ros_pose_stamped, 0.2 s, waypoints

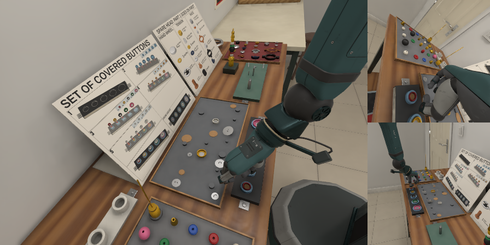R 356 407 42, 14 -2 -99, 47 88 4, 9, tips 17 30 106, 18 64 108, 6 43 74. Camera 253 643 474, 55 -49 -68, -74 -67 -12
pose: {position: {x: 0.3561, y: 0.4066, z: 0.0415}, orientation: {x: 0.241, y: 0.968, z: 0.006, w: 0.068}}
gripper: {position: 0.0088}
thumb: {thumb_x: 0.0172, thumb_y: 0.0298, thumb_z: 0.1063}
index: {index_x: 0.0177, index_y: 0.0640, index_z: 0.1077}
middle: {middle_x: 0.0062, middle_y: 0.0432, middle_z: 0.0738}

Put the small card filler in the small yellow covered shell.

pose: {position: {x: 0.3947, y: 0.4221, z: 0.0443}, orientation: {x: 0.283, y: 0.958, z: 0.006, w: 0.051}}
gripper: {position: 0.0096}
thumb: {thumb_x: 0.0172, thumb_y: 0.0292, thumb_z: 0.1064}
index: {index_x: 0.0177, index_y: 0.0642, index_z: 0.1077}
middle: {middle_x: 0.0062, middle_y: 0.0433, middle_z: 0.0741}
